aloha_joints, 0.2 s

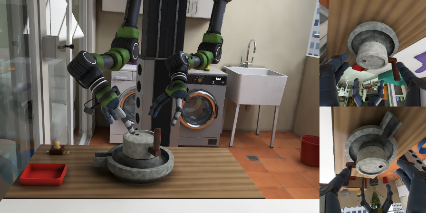R joints 41 13 78 47 -88 137, 476 -402 197, -13 48 -87, -97 -24 2, 108, tips 0 -63 145, 12 62 147, -12 62 147. L joints -54 9 84 -33 -56 -92, 435 -226 197, 12 -49 -87, 97 24 0, 108, tips 0 63 146, 12 -62 147, -12 -62 147. Torso joints 834. Base. Camera 1428 -695 545, -88 40 -27, 40 92 6
[-0.941, 0.152, 1.472, -0.574, -0.972, -1.600, 0.86, 0.000, 0.063, 0.146, 0.012, -0.062, 0.147, -0.012, -0.062, 0.147, 0.708, 0.234, 1.370, 0.826, -1.534, 2.390, 0.86, 0.000, -0.063, 0.145, 0.012, 0.062, 0.147, -0.012, 0.062, 0.147, 0.834, 0.000, 0.000, 0.000]

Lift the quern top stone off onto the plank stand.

[-0.946, 0.182, 1.385, -0.601, -0.918, -1.561, 0.80, 0.000, 0.057, 0.147, 0.012, -0.058, 0.148, -0.012, -0.058, 0.148, 0.694, 0.223, 1.338, 0.819, -1.487, 2.373, 0.85, 0.000, -0.063, 0.145, 0.012, 0.061, 0.147, -0.012, 0.061, 0.147, 0.833, 0.000, 0.000, 0.000]
